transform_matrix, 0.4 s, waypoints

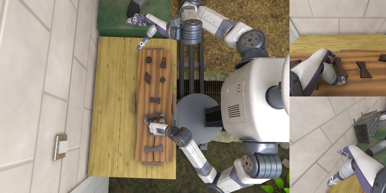R 536 -251 1280, 82 36 -45, 40 -92 1, 96, tips 15 -12 123, 21 106 124, 4 106 125, -13 107 122, -28 104 102. L 437 44 913, 13 -58 -81, -97 -23 1, 47, tips 19 -5 124, 18 -89 126, 7 -45 63, -10 -43 56, -22 -41 51. Base. Camera 490 116 1974, 0 -17 -98, -100 -2 1
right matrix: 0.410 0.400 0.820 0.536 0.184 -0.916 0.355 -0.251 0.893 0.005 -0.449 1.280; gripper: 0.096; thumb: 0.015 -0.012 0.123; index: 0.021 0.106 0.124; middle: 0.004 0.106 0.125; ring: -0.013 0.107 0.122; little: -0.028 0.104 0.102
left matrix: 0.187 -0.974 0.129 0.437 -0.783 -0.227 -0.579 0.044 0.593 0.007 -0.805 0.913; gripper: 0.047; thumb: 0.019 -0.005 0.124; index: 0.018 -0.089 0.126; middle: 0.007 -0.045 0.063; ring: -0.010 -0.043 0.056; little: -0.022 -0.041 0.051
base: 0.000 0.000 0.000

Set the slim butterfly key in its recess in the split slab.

right matrix: 0.411 0.400 0.819 0.537 0.185 -0.916 0.355 -0.251 0.893 0.005 -0.450 1.280
left matrix: 0.193 -0.973 0.125 0.436 -0.786 -0.230 -0.573 0.046 0.587 0.013 -0.810 0.896; gripper: 0.032; thumb: 0.018 -0.046 0.117; index: 0.019 -0.047 0.118; little: -0.021 -0.041 0.052
